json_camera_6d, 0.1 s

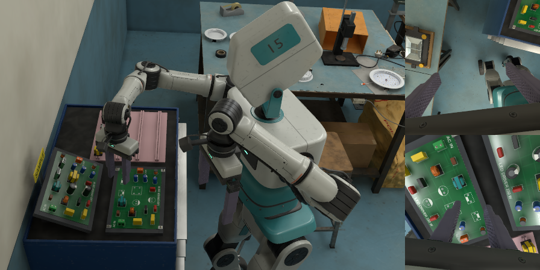R -269 133 1541, -7 76 64, -88 -36 33, 46. L 31 156 1177, -7 76 65, -40 -62 68, 128. Base. Camera 1202, 7 -76 -65
{"right": {"position": [-0.269, 0.133, 1.541], "rotation": [-0.478, 0.540, -0.693, -0.875, -0.357, 0.326], "gripper": 0.046}, "left": {"position": [0.031, 0.156, 1.177], "rotation": [-0.914, 0.216, -0.344, -0.401, -0.618, 0.676], "gripper": 0.128}, "base": [0.000, 0.000, 0.000]}

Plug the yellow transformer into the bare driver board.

{"right": {"position": [-0.300, 0.095, 1.583], "rotation": [-0.732, 0.407, -0.547, -0.679, -0.508, 0.531], "gripper": 0.046}, "left": {"position": [0.030, 0.156, 1.177], "rotation": [-0.914, 0.216, -0.345, -0.401, -0.617, 0.677], "gripper": 0.128}, "base": [0.000, 0.000, 0.000]}
